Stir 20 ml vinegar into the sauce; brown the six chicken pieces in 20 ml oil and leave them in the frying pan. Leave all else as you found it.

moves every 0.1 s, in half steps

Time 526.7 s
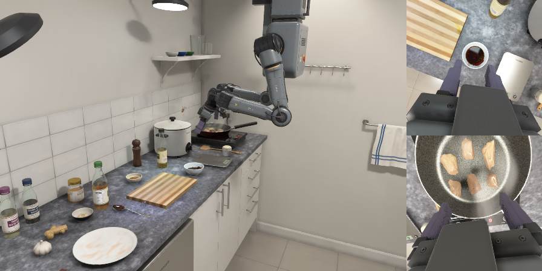C516 R533631824491599504542500591094e610584768 L497614667459591508520500598046e599584634

hold
hold
hold
hold
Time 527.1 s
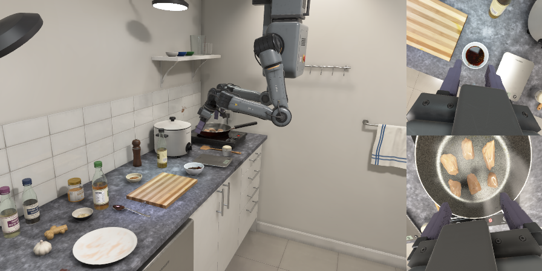C516 R533631824491599504542500591094e610584768 L497614667459591508520500598046e599584634

hold
hold
hold
hold
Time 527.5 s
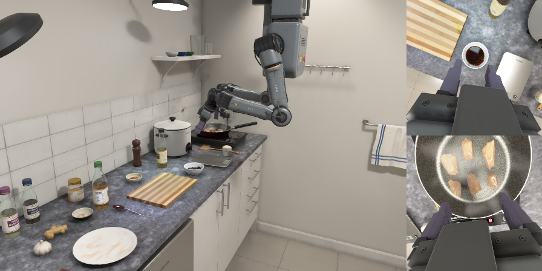C516 R533631824491599504542500591094e610584768 L497614667459591508520500598046e599584634

hold
hold
hold
hold
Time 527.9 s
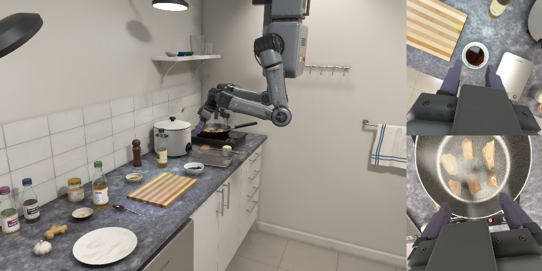C516 R533631824491599504542500591094e610584768 L497614667459591508520500598046e599584634

hold
hold
hold
hold
